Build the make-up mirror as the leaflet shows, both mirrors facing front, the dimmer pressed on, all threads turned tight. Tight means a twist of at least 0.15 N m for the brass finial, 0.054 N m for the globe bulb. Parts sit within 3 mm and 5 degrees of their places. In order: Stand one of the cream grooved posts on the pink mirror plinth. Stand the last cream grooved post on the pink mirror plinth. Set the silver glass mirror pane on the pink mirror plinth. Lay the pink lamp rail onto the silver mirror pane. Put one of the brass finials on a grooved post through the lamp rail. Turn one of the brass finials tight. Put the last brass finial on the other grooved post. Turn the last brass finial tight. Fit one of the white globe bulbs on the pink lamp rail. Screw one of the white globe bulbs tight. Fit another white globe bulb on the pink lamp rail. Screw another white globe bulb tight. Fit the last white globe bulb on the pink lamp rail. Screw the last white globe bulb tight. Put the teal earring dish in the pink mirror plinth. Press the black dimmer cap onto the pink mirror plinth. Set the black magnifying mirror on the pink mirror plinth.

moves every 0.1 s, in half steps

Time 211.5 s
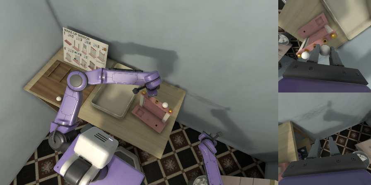C564 R626752306544571555578501437030e591692195 L526704351505599514475488596034e437652340

L590556472472462507500
L563550481476470507500
L535538489486482503500
L516528496491490500500
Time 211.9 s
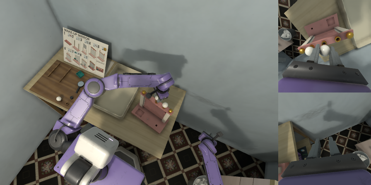C564 R626752306544571555578501437030e591692195 L537712348499600501460499591034e454660336

L504516500
L501510502499500498500
hold
hold
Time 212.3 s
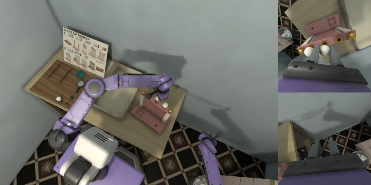C564 R626752306544571555578501437030e591692195 L537714348500600500459500591034e454661337

L500500500
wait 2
L498502501500494500500
L497506499500488500500
L498510497500484500500e499516510
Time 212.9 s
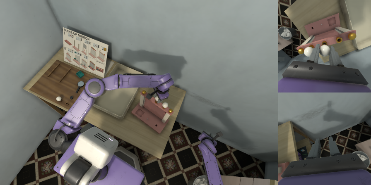C564 R626752306544571555578501437030e591692195 L537714348500600500456500590034e454662337

L498512497500486500500e498534517
L499512498500488500500e501552522
L498512501500490500500e504562523
L500512500500492500500e505558518
